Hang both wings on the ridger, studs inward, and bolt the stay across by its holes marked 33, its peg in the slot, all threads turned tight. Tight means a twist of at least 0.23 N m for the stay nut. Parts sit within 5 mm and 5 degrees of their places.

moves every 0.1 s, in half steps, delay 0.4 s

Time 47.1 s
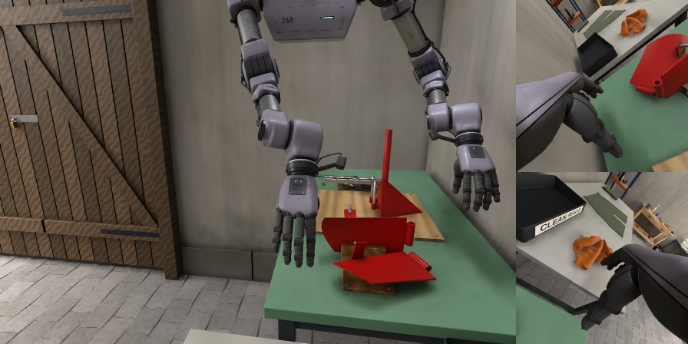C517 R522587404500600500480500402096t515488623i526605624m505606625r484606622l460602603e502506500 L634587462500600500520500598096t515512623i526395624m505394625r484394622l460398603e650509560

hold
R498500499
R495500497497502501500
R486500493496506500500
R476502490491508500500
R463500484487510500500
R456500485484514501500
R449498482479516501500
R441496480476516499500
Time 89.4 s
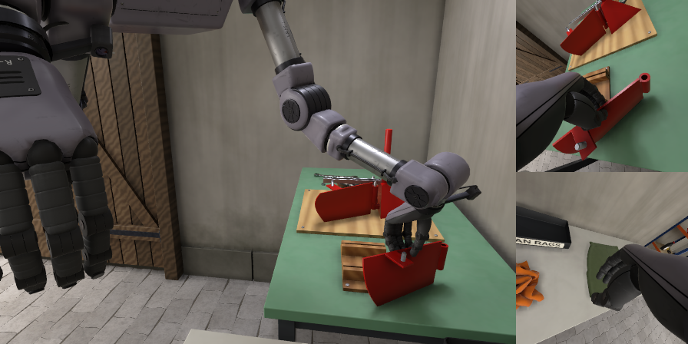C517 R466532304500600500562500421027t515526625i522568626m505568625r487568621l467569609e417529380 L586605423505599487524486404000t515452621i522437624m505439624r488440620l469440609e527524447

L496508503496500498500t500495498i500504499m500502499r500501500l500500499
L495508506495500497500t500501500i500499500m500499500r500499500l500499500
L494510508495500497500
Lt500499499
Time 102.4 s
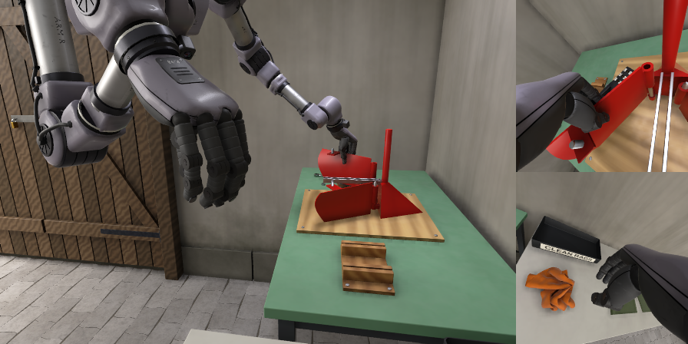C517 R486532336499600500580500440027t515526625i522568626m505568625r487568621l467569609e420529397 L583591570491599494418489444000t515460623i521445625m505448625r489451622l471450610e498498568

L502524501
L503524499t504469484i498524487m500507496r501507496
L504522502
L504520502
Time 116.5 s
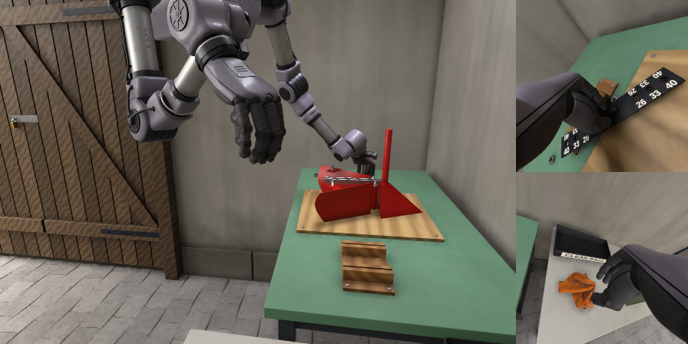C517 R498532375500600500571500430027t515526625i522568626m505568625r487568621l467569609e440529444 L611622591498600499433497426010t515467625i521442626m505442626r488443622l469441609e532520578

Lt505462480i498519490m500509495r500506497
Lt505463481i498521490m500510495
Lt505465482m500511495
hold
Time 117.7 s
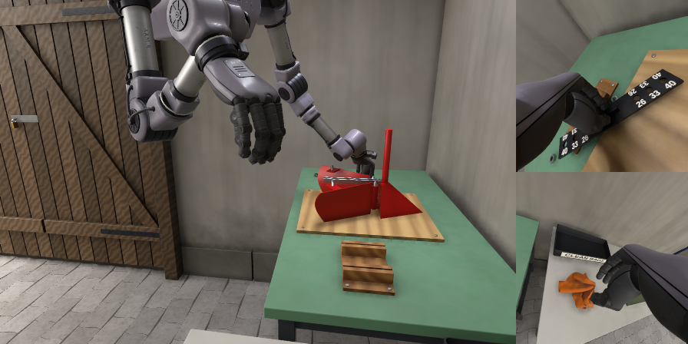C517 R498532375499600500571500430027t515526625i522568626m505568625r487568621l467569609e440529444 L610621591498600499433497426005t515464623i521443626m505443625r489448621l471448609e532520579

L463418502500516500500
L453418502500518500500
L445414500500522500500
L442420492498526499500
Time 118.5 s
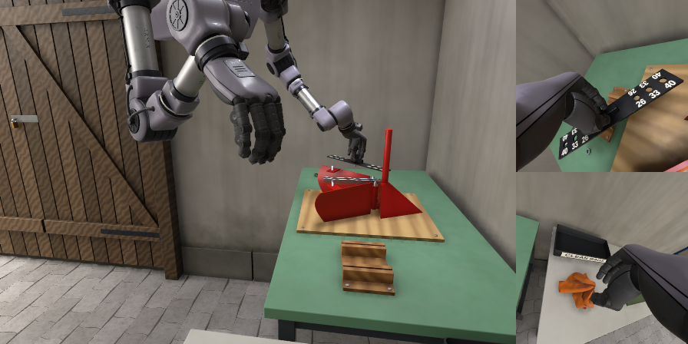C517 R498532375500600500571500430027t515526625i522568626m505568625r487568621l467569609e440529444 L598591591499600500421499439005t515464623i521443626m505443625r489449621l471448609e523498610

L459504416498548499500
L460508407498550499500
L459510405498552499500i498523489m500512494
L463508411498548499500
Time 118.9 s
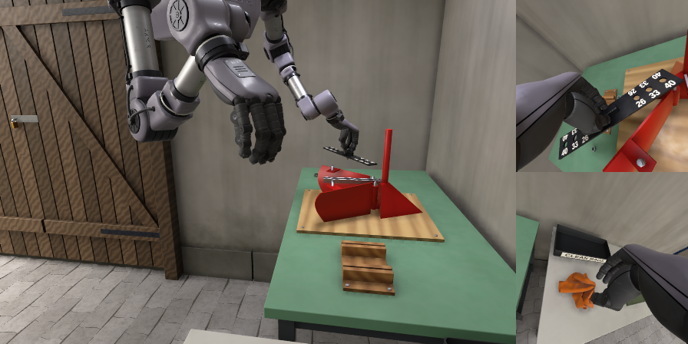C517 R498532375500600500571500430027t515526625i522568626m505568625r487568621l467569609e440529444 L586583581499600501407500463005t515464623i521443626m505443625r489449621l471448609e521484619

L470506425498542499500
L477504442498534499500
L484502464498522499500
L492500480500512500500
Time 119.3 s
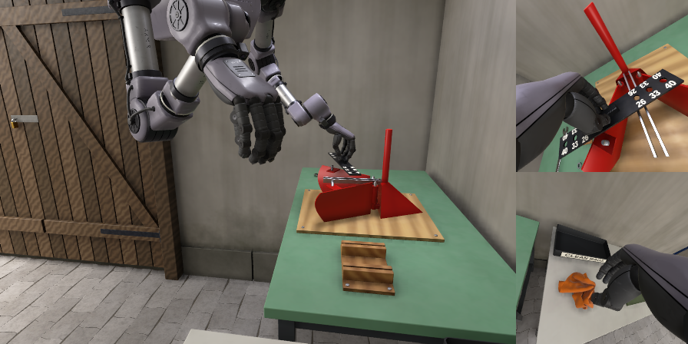C517 R498532375499600500571500430027t515526625i522568626m505568625r487568621l467569609e440529444 L578586561500600500400500500005t515464623i521443626m505443625r489449621l471448609e505495613

L499498493
hold
hold
hold
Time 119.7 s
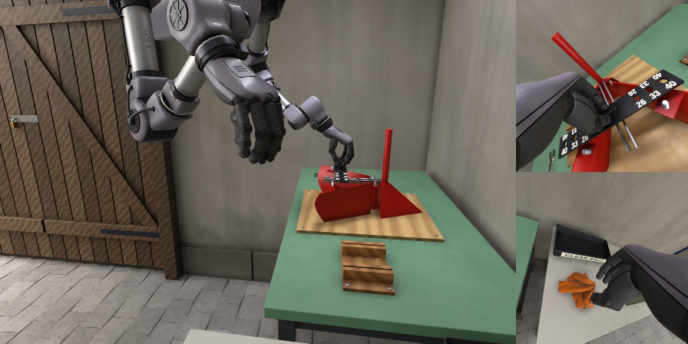C517 R498532375499600500571500430027t515526625i522568626m505568625r487568621l467569609e440529444 L573587550501600500403501523005t515464623i521443626m505443625r489449621l471448609e496502606

hold
L496498500498500499500
L488498501
L479498503
L474498503499500497500
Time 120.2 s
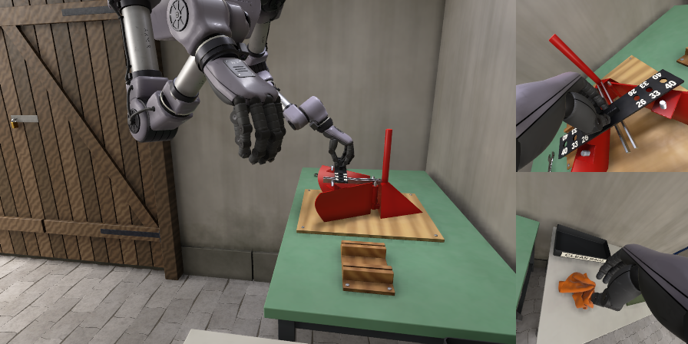C517 R498532375500600500571500430027t515526625i522568626m505568625r487568621l467569609e440529444 L573587549501600500403501523005t515464623i521443626m505443625r489449621l471448609e496502606

L474500503497498496500
L478502505499498497500
L488502503
hold
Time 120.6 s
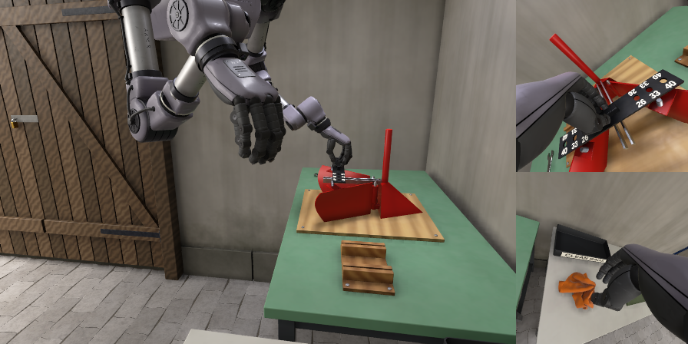C517 R498532375500600500571500430027t515526625i522568626m505568625r487568621l467569609e440529444 L570587550502600499403502523005t515464623i521443626m505443625r489449621l471448609e492501606

hold
hold
L500498500
hold
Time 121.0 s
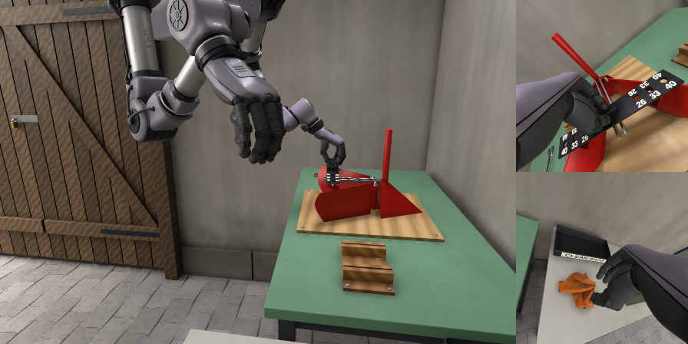C517 R498532375499600500571500430027t515526625i522568626m505568625r487568621l467569609e440529444 L566588550503600499402504522005t515464623i521443626m505443625r489449621l471448609e488501605

hold
hold
hold
L502500501501500498500
L502502501
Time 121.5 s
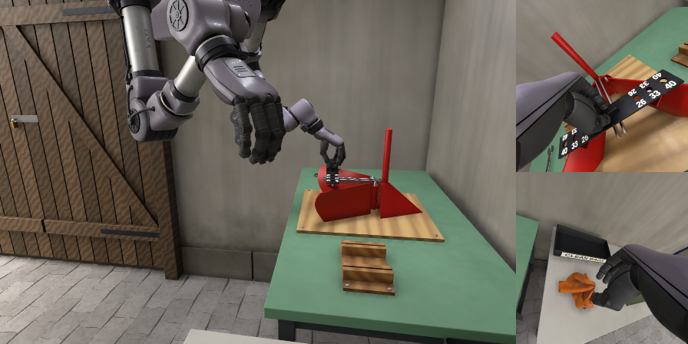C517 R498532375500600500571500430027t515526625i522568626m505568625r487568621l467569609e440529444 L566588550503600499402503522005t515464623i521443626m505443625r489449621l471448609e488501605

L502504501
L502502501
L500500500
hold
L498500499t505466483i498524489m500513494r500502499
L501500498
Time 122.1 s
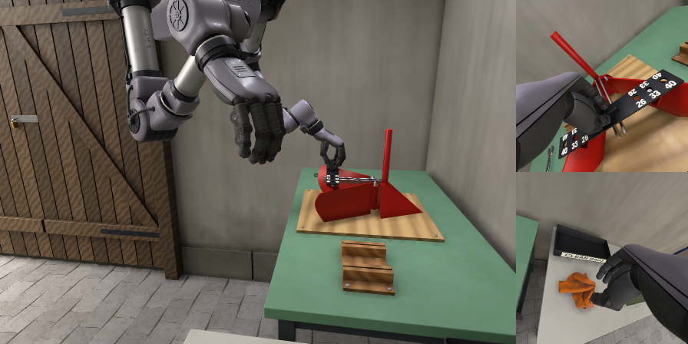C517 R498532375500600500571500430027t515526625i522568626m505568625r487568621l467569609e440529444 L566589551504600499402504522005t515464623i521443626m505443625r489449621l471448609e488502604

hold
L504498502500502500500
L502498505
L501498507
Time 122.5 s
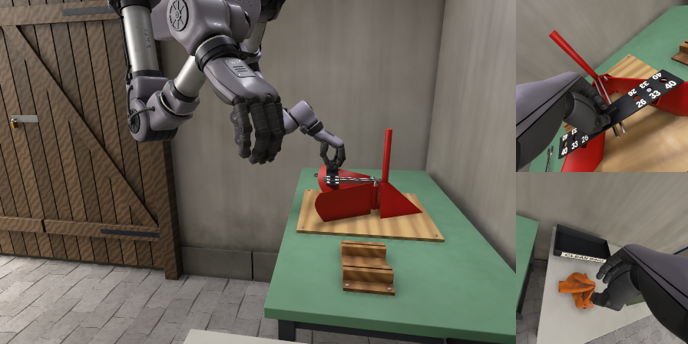C517 R498532375500600500571500430027t515526625i522568626m505568625r487568621l467569609e440529444 L566590550504600499403504522005t515464623i521443626m505443625r489449621l471448609e488502604

L499498506498500499500
L500500504
L500502504497502501500
hold
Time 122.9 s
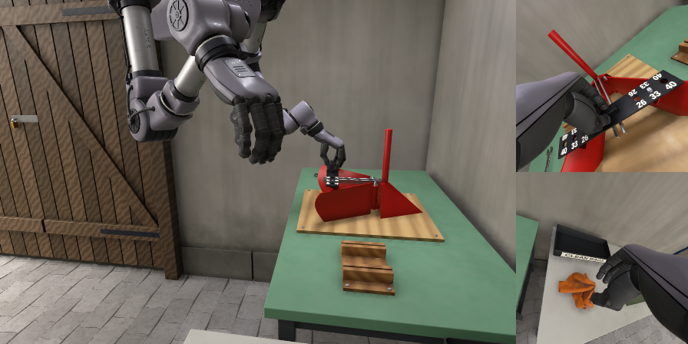C517 R498532375500600500571500430027t515526625i522568626m505568625r487568621l467569609e440529444 L566590551504600499403504523005t515464624i521443626m505443626r489449621l471448609e489502604

L500498504498500499500
L499498502
L500498500
L501498498499500502500
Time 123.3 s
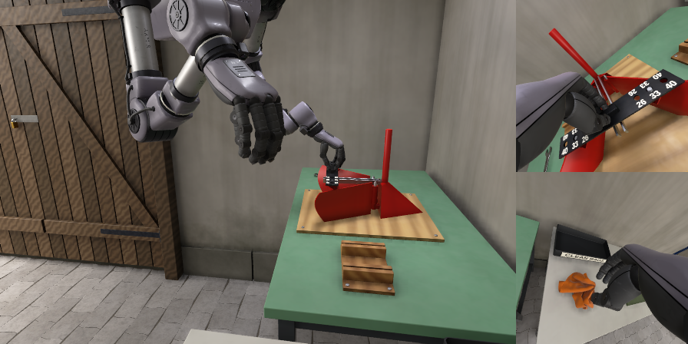C517 R498532375500600500571500430027t515526625i522568626m505568625r487568621l467569609e440529444 L566591551504600498403505523005t515464624i521443626m505443626r489449621l471448609e489501605

L501498498
L503498499498500499500
L501498498498498499500
hold
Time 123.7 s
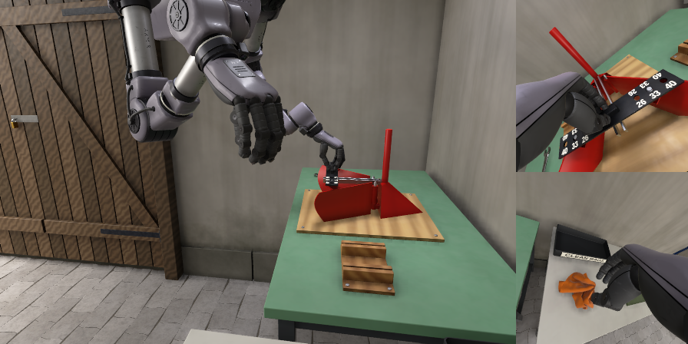C517 R498532375500600500571500430027t515526625i522568626m505568625r487568621l467569609e440529444 L566591552504600497403505523005t515464624i521443626m505443626r489449621l471448609e490501605

hold
hold
hold
hold
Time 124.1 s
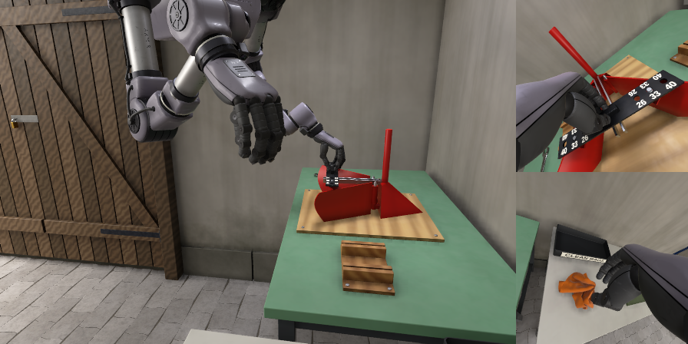C517 R498532375500600500571500430027t515526625i522568626m505568625r487568621l467569609e440529444 L566591551504600496403505523005t515464624i521443626m505443626r489449621l471448609e490501605

L500498500497500501500
L500502500
L500504500
L499506497
L500506500
L500508500
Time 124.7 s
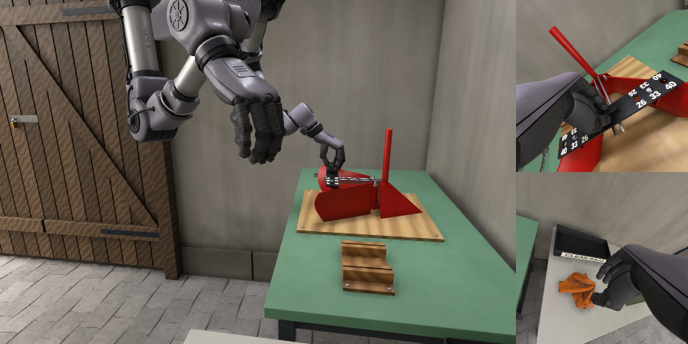C517 R498532375500600500571500430027t515526625i522568626m505568625r487568621l467569609e440529444 L566591551504600495403505522005t515464624i521443626m505443626r489449621l471448609e490501605

L500506500
L500504500
L500502500
L500500500
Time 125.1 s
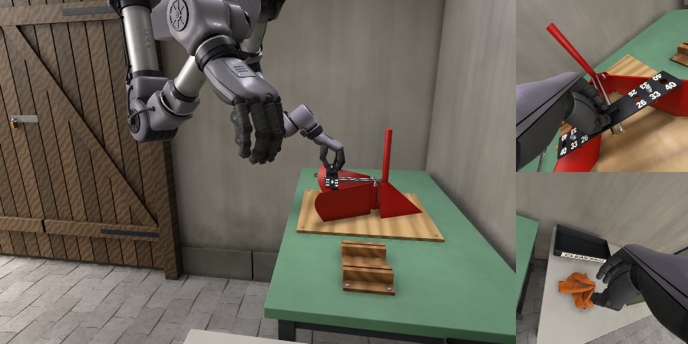C517 R498532375500600500571500430027t515526625i522568626m505568625r487568621l467569609e440529444 L566593551504600495403505522005t515464624i521443626m505443626r489449621l471448609e490502604

hold
hold
L500502500t503482494i499513495m500507497r500501500
Lt499500500i500501500m500501500r500501500
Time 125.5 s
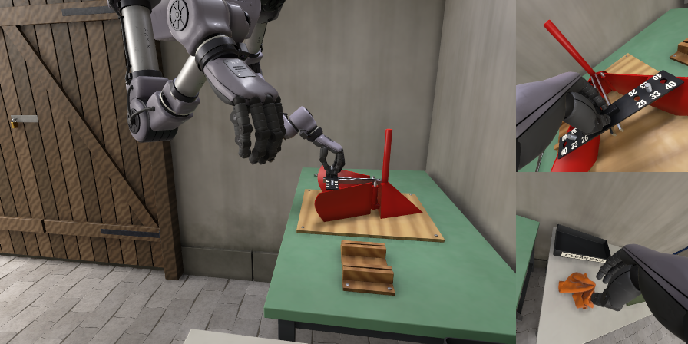C517 R498532375500600500571500430027t515526625i522568626m505568625r487568621l467569609e440529444 L566595551504600495403505522005t515464624i521443626m505443626r489449621l471448609e489503603

Lt500501500i500499500m500499500r500499500l500499500
hold
Lt500500499i500499499m500499499r500498500l500498500
Lm500499500r500497500l500498500
Lt500504500i500495500m500495500r500495500l499495500
Lt500508501i501491500m500491500r499487501l498490500
Li501491500r498481501l497487500
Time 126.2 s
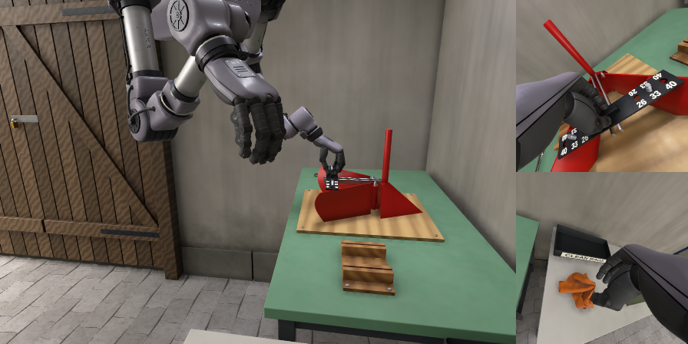C517 R498532375500600500571500430027t515526625i522568626m505568625r487568621l467569609e440529444 L566595551504600494403505522009t515466624i521441626m505442626r489449621l471447609e489503603

Li500495500
Li500499500r500495500l499494500
Lr500501500
Ll500499500
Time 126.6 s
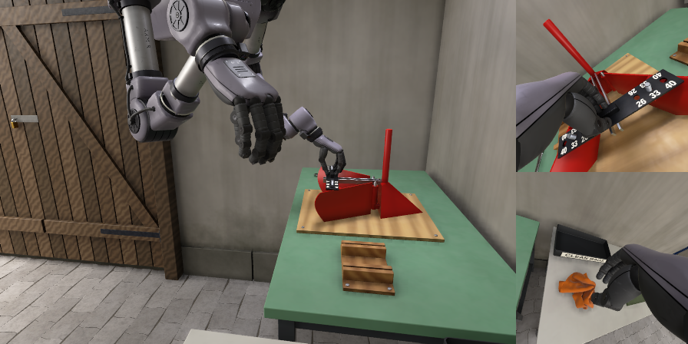C517 R498532375500600500571500430027t515526625i522568626m505568625r487568621l467569609e440529444 L566595551504600494403505522022t515472624i522434626m505434625r488439621l469439609e489503603

hold
hold
L500494500
L500486500
L500472500
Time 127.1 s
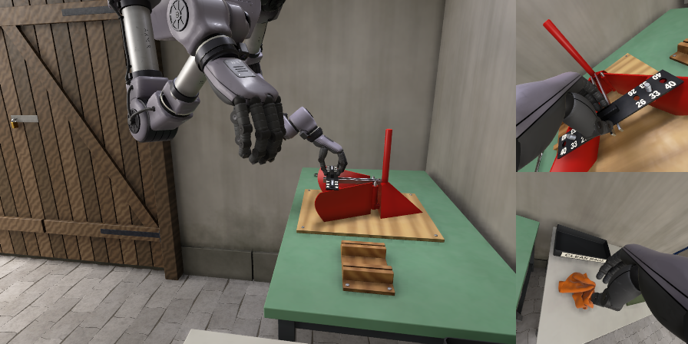C517 R498532375500600500571500430027t515526625i522568626m505568625r487568621l467569609e440529444 L566595551504600494403505522028t515475624i522432626m505432626r487431621l467431609e489503603

L500462500
L500458500
L499460502
L500470500
L500482500
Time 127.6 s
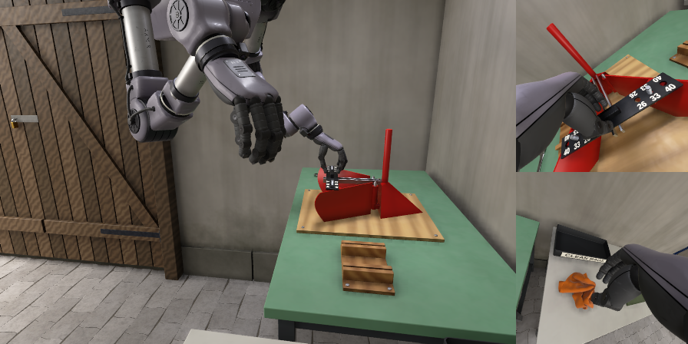C517 R498532375500600500571500430027t515526625i522568626m505568625r487568621l467569609e440529444 L566591551504600494403505522028t515475624i522432626m505432626r487431621l467431609e490500606

L500492500
hold
hold
hold
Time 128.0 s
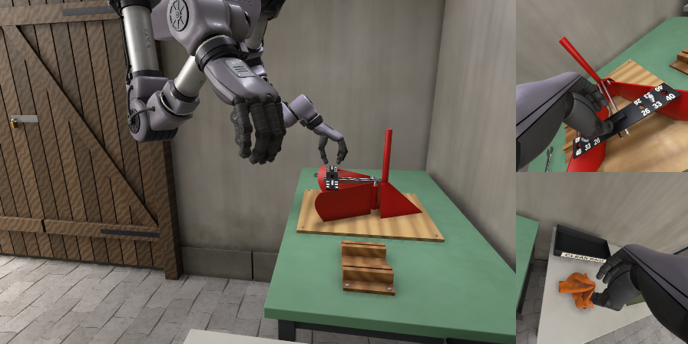C517 R498532375500600500571500430027t515526625i522568626m505568625r487568621l467569609e440529444 L566583551504600494403505522028t515475624i522432626m505432626r487431621l467431609e491495610

hold
Lt500501500i500499500m500501499
Lt500508502i501490502m500509494r500506498l500501500
Lt499522502i502476502m500519478r501518486l503514495
Lt500531499i503470499m500523460r502528466l506528480
Lt500528497i502476497m500512461r501520457l505528462
Lm500502477r500508464l502514462
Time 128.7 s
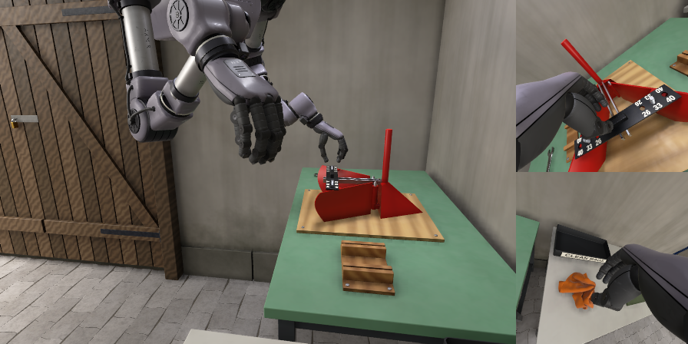C517 R498532375500600500571500430027t515526625i522568626m505568625r487568621l467569609e440529444 L566582551504600494403505522028t515475624i522431626m505432625r487431621l467431609e491495611

Lm500500490r500501483l500502476
Lm500501496r500501493l500500491
Lr500500497l500500495
Ll500500496
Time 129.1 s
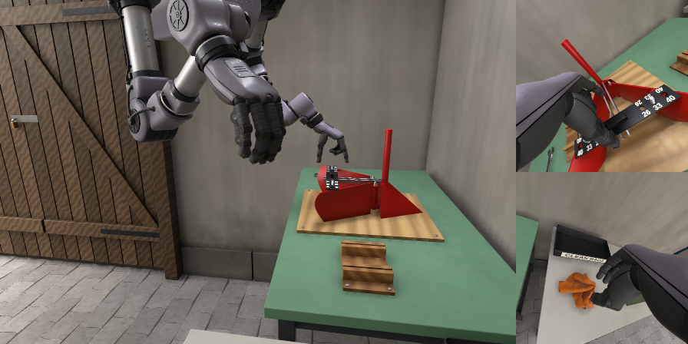C517 R498532375500600500571500430027t515526625i522568626m505568625r487568621l467569609e440529444 L566582551504600494403505522067t515509624i526398625m505456581r489460579l473463578e491495611

hold
hold
hold
B496502499
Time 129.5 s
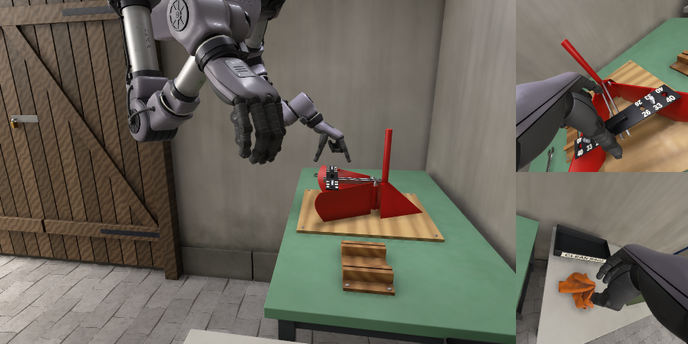C517 R498532375500600500571500430027t515526625i522568626m505568625r487568621l467569609e440529444 L566582551504600494403505522071t515512622i526396625m505457575r489461567l473463562e491495611

B488506497
B478511495
B469516493
B461520491
B454523490
